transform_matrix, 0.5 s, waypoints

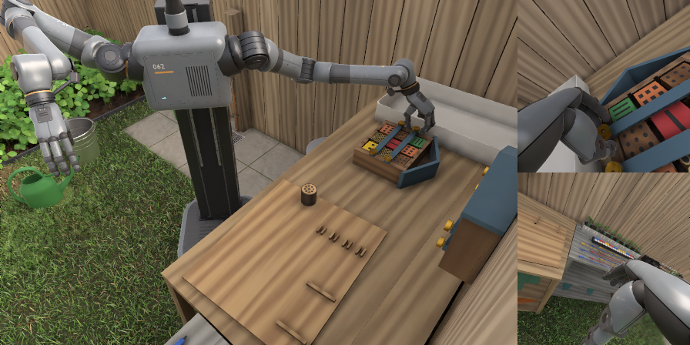R 451 -261 353, 0 1 -100, 94 34 0, 96, tips 17 -13 122, 29 106 123, 6 107 125, -18 107 121. L 97 813 97, 1 -2 -100, -63 -78 1, 34, tips 17 -21 123, 26 -71 125, 6 -71 125, -13 -40 64. Base. Camera 1196 233 946, -73 -1 -68, 3 100 -5
right matrix: -0.336 0.942 0.003 0.451 0.942 0.336 0.006 -0.261 0.005 0.005 -1.000 0.353; gripper: 0.096; thumb: 0.017 -0.013 0.122; index: 0.029 0.106 0.123; middle: 0.006 0.107 0.125; ring: -0.018 0.107 0.121
left matrix: 0.775 -0.632 0.007 0.097 -0.632 -0.775 -0.017 0.813 0.016 0.009 -1.000 0.097; gripper: 0.034; thumb: 0.017 -0.021 0.123; index: 0.026 -0.071 0.125; middle: 0.006 -0.071 0.125; ring: -0.013 -0.040 0.064
base: 0.000 0.000 0.000

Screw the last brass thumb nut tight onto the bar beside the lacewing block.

right matrix: -0.336 0.942 0.003 0.451 0.942 0.336 0.007 -0.261 0.005 0.005 -1.000 0.353
left matrix: 0.949 0.316 0.016 0.098 0.316 -0.949 -0.006 0.817 0.013 0.010 -1.000 0.097; gripper: 0.033; thumb: 0.017 -0.022 0.124; ring: -0.013 -0.040 0.066
